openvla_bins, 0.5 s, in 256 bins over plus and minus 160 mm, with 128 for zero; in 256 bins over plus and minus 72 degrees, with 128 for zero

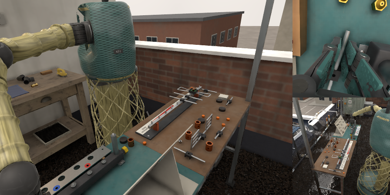R -302 409 537, 5 90 43, -70 -28 66, 13. Base. Camera 616, -5 -90 -44

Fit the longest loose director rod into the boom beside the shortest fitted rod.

128 129 128 128 128 128 30 128 128 128
